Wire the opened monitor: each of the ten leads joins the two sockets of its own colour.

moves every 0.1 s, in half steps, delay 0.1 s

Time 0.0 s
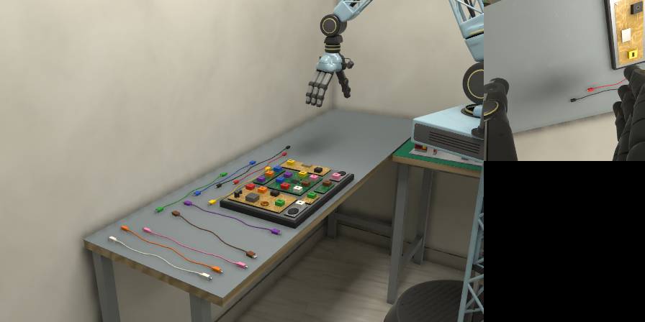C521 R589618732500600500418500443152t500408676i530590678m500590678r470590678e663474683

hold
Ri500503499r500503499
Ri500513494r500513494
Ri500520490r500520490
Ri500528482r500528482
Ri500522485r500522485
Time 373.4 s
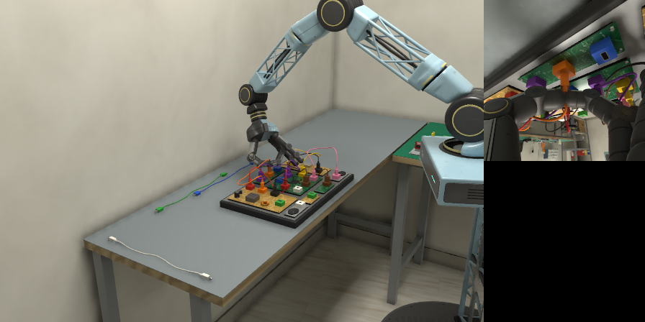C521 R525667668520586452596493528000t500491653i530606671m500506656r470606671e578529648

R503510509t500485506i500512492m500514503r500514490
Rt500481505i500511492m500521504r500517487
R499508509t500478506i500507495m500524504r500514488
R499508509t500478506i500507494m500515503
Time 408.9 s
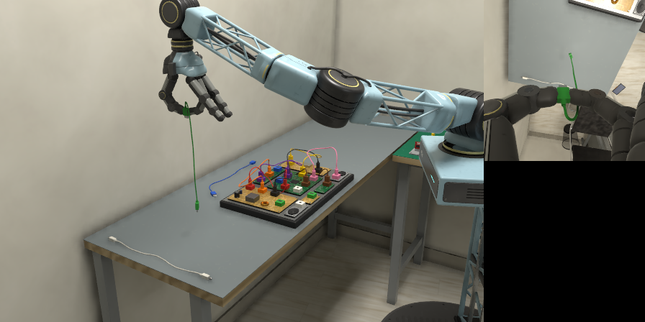C521 R462593587500600500591500459010t500481657i530615666m500514660r470622659e557570539

R492526484500494500500e508492487
R490532478500492500500e511488483
R497536478500490500500e516488478
R502540480500490500500e518488473
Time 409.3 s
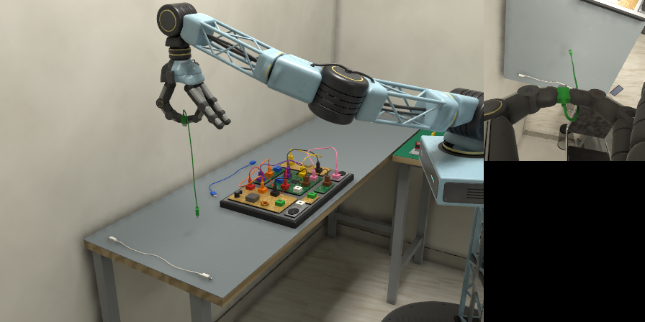C521 R460599583500600500593500464010t500481657i530615665m500514660r470622659e559568536

R512544485500490500500e524492464
R521546488500488500500e526494459
R532548495500488500500e526502457
R540548501500492500500e528514452
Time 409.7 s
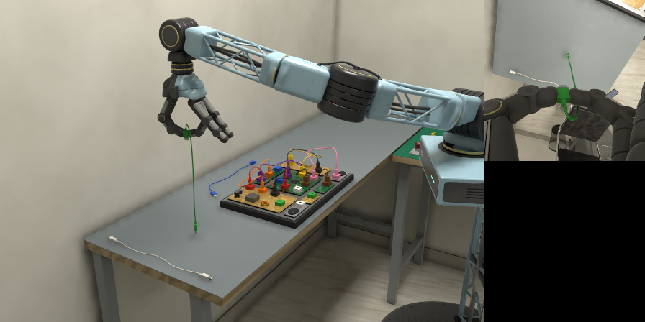C521 R462608580500600500596500470010t500481657i530615665m500514660r470622659e563566531

R554550509500494500500e527520450
R567546517e529520450
R582544529e530518452
R591542538499504498500e529516456
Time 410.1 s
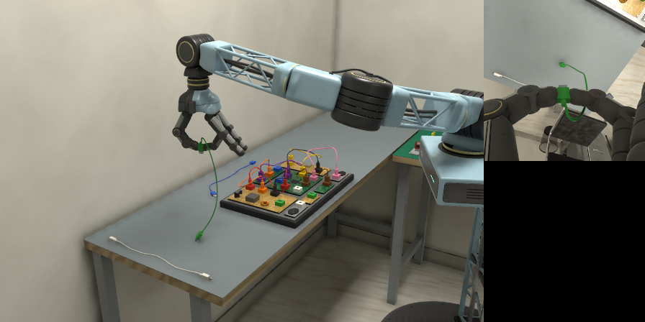C521 R474618582499600499597500475010t500481657i530615665m500514660r470622659e569569520

R602542545497510497500e529514460
R609542551495514498500e523510469
R609548551493516498500e517510477
R604554551493518498500e511512483
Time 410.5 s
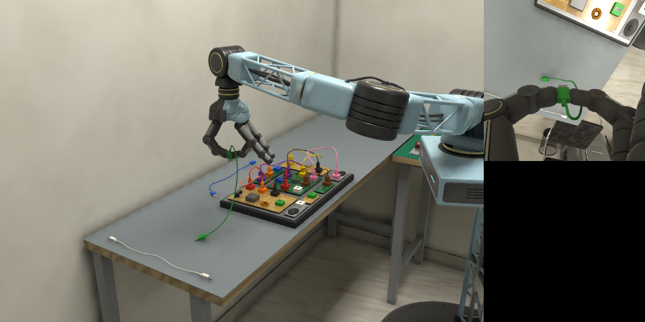C521 R497628593499600496595500469010t500481657i530615665m500514660r470622659e576572510

R595562548493520498500e503518490
R586566542493520498500e497522497
R576566537491518499500e492520503
R566564532491518499500e489520506
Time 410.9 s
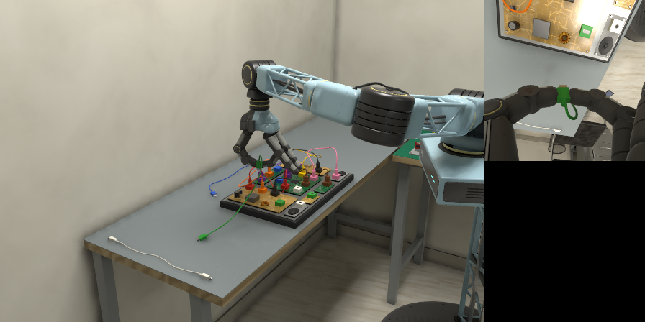C521 R515640601498600491590498457010t500481657i530615665m500514660r470622659e577575509

R553560526494516500500e488520508
R543556521494514500500e488518508
R533550516494512500500e487518511
R524546513496510499500e488522508
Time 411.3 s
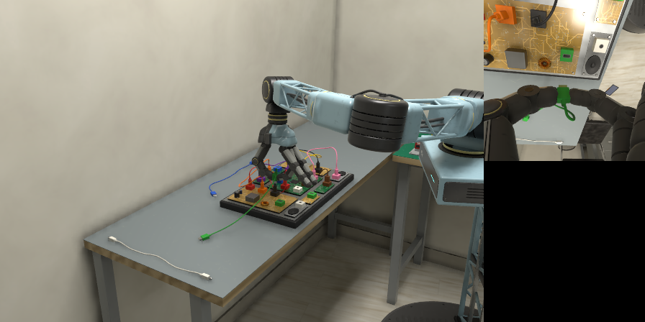C521 R528654607495599484584496446010t500481657i530615665m500514660r470622659e574580511

R515540507498506501500
R508532504500504500500
R503522503
R500512500
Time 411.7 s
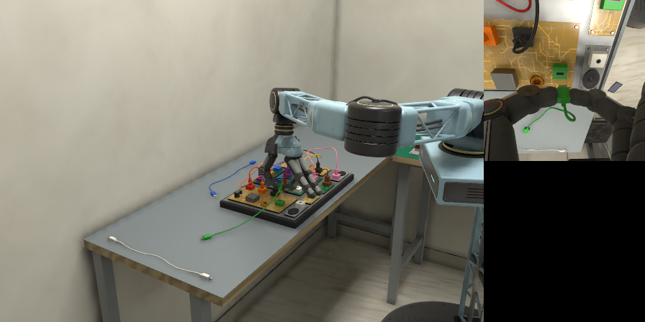C521 R531662609494598483582495443010t500481657i530615665m500514660r470622659e573583512

hold
hold
R501500502
hold
hold
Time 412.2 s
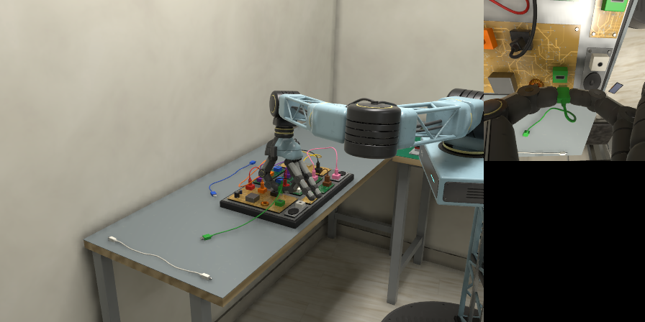C521 R531663609495598483582495443010t500481657i530615665m500514660r470622659e573583512

hold
R498504501
R497510503
R494516506e493516504
R494518506
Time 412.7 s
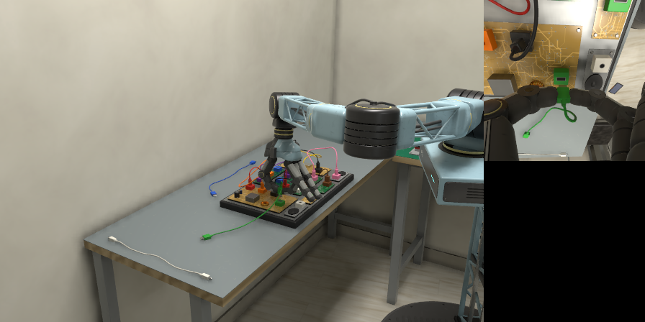C521 R530665609495598483582495443010t500481657i530615665m500514660r470622659e572585512

R493518504
R497516503
R499512503
R500508500
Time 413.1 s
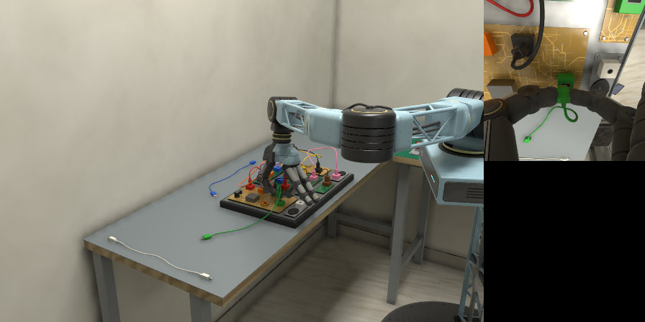C521 R529669610495598483582495443010t500481657i530615665m500514660r470622659e571586513

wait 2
R502500499
R502498499
R503498497
R507498496
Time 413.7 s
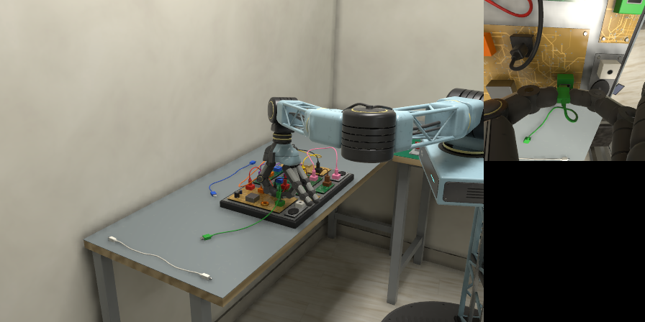C521 R529668610495598483582495443010t500481657i530615665m500514660r470622659e571586513

R505502496e504504494
R502506499e501508497
R500514500e499512498
R500518500e499510498
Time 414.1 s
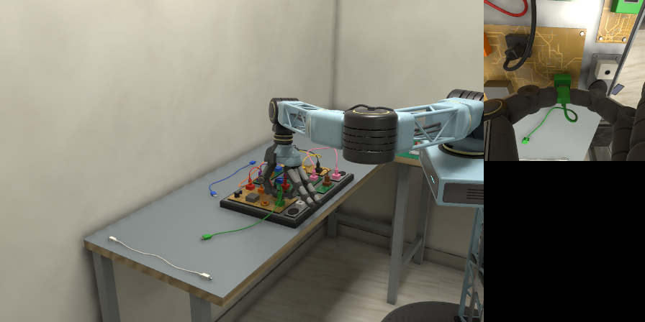C521 R530669609494598484582495443010t500481657i530615665m500514660r470622659e572587512

R499522498e499514498
R499522498
R501516497
hold
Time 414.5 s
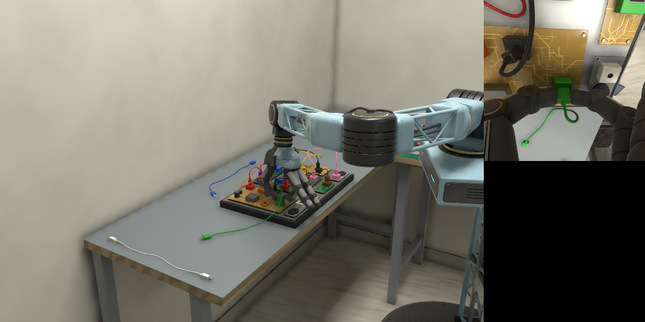C521 R530671609494598484582495443010t500481657i530615665m500514659r470622659e571588512

hold
R499510498t500512493i500504497m500480489r500503498
R499504498t500501500i500501500m500499500r500501500
Rt500499500
Ri500499501m500500501r500499501
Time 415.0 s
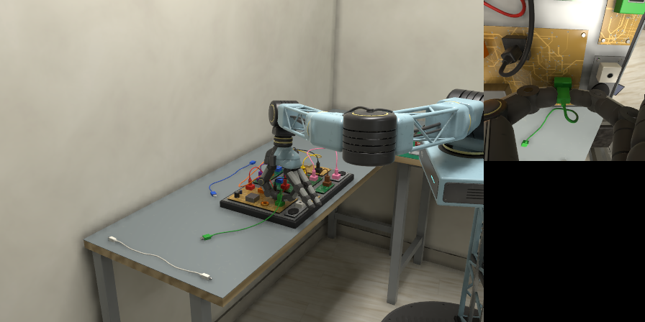C521 R530671609495598483582495443012t500480657i530615665m500516660r470624658e571588512

R502500499t500499500i500498502
R503496501t500499500m500501500
R503486503t500495500i500500501m500504499
R504472507502502499500t500491501i500506495m500511499r500501499e502490499
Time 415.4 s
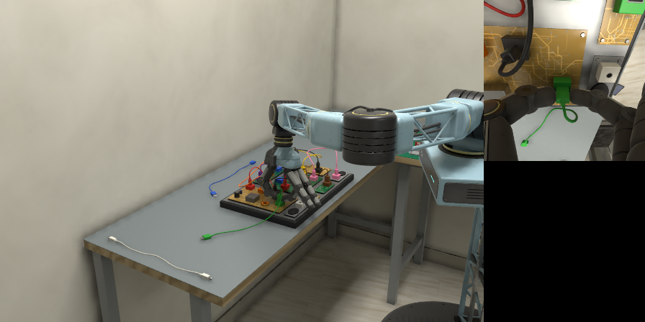C521 R530670609495598483582495443016t500477658i530613667m500517660r470623659e571587512

R508456512504502499500t500489500m500511500e504490494
R511446513506500498500t500494500m500508500r500502498e506486494
R512442515508500497500t500499500i500505496m500503500
R510446516509500497500i500505496
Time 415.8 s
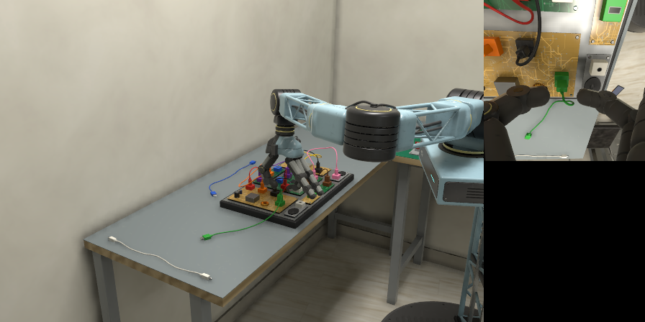C521 R532661612495599487581496442034t500469657i530617664m500527660r470622659e572585512

R508458510508500497500i500505496r500503497
R504474507506500498500i500505495e505498496
R503488503
R501496502i500504496
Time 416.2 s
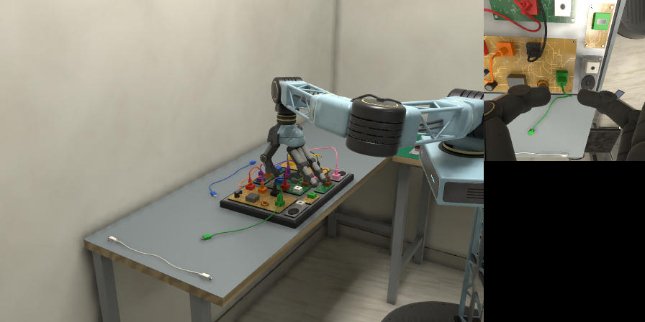C521 R533653614497600492581498442033t500470658i530621660m500527660r470622659e574581510

Rr500504496
hold
R500500500t500502500i500504496m500499500r500503497
R500486500t500502499i500503497m500497499r500502498
R500470500t500508497i500500499m500487495r500499500
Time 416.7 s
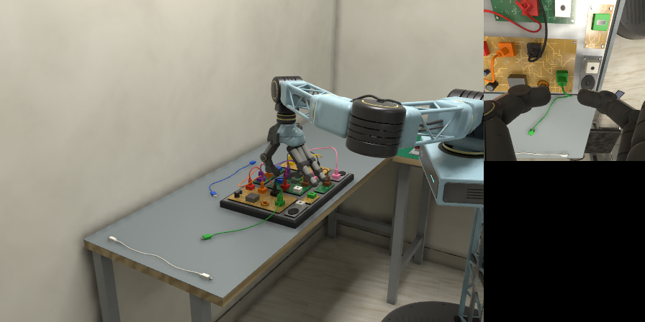C521 R533653614497600492581498442032t500471658i530621660m500527660r470622660e574581510

R495452498500492500500t500501500i500504496m500499500r500503497e504476501
R484442491500480500500t500507498i500503498m500490497r500502498e506472500
R470448481502462499500t500498502i500508492m500505503r500508493e508472499
R457462473502446499500t500498501i500505496r500505496e509474497
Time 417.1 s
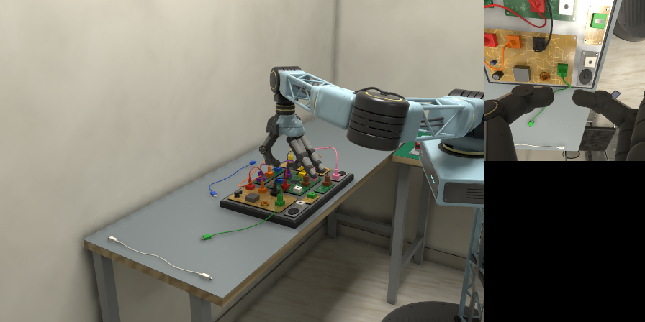C521 R532644613497600492585498447022t500475657i530619662m500521658r470619662e575576511

R445482462502430499500i500503497r500505496e509484495
R434498457502418499500r500502498e508492493
R432506456503414501500e506498494
R432506456503414503500e507494496
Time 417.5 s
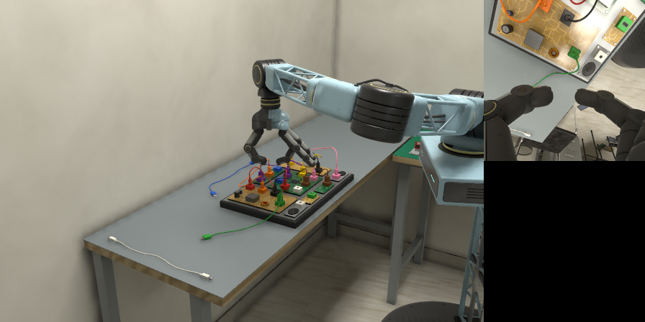C521 R521639605502600493600497494027t500473658i530624657m500524660r470624658e577573510

R434506455503414503500e507492496
R431508454501414504500r500503497e505494496
R431518454501416504500e501502497
R432530456501416504500e496508501
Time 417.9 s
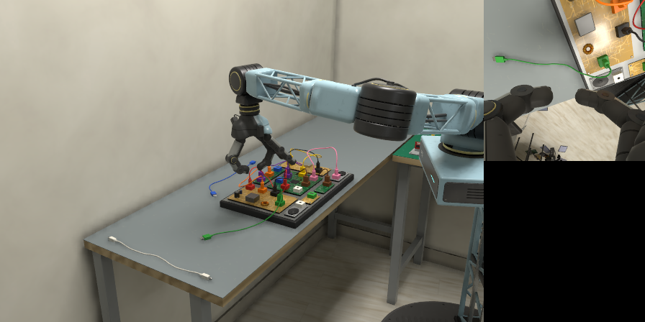C521 R505641595504600498579498561028t500473658i530624657m500524660r470622659e578572509

R432546456501416504500e492518503
R432562456499414504500e491524503
R432578456499414504500e487534505
R431586454499416504500e487540505
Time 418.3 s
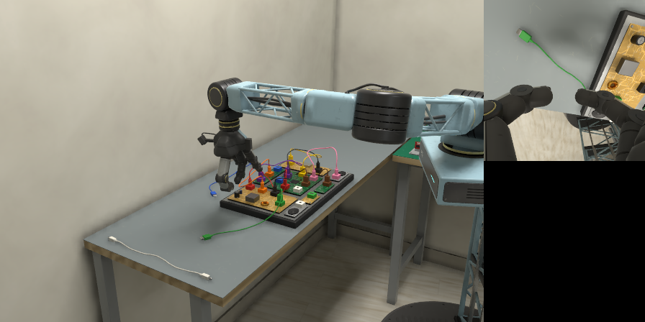C521 R492650586504600500535498594028t500473658i530624657m500524660r470622659e576575510

R434588455498418505500e486542507
R438586460498422505500e481542513
R448576467498436505500e483540512
R462564475498452505500e488536508
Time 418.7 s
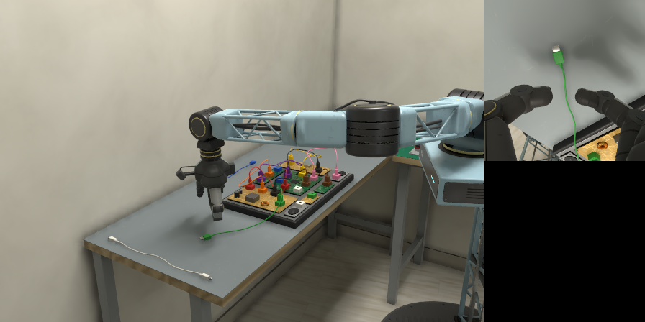C521 R476670575502600501468500595028t500473658i530624657m500524660r470622659e571586513

R478544486499472504500e493522504
R490526497499488503500e495514504
R497512499e500504500
hold
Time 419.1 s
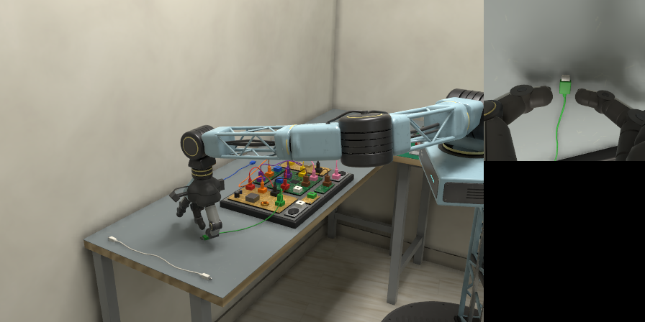C521 R472678573501600501451500587028t500473658i530624657m500524660r470622659e570589514

hold
hold
R501506504
R504514507
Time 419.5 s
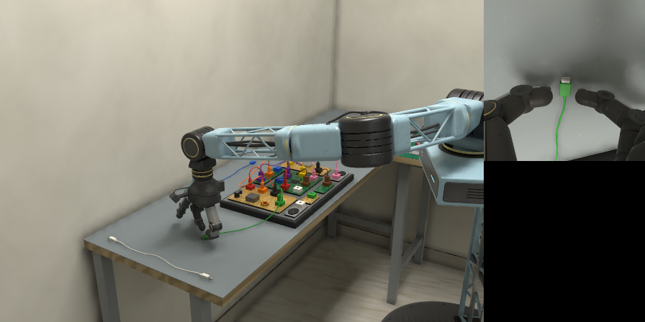C521 R472679573500600500451500587028t500473658i530624657m500524660r470622659e570590514

R505522509500502500500
R504524507
R503518503
R501510502
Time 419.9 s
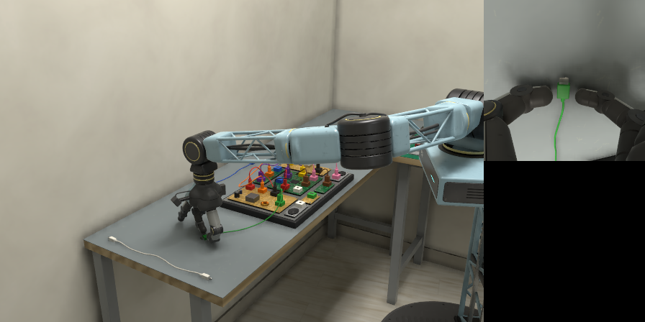C521 R473683574500600500452500588028t500473658i530624657m500524660r470622659e570591514

hold
hold
Rt500504500m500497500r500502498
Rt500505500m500495500
hold
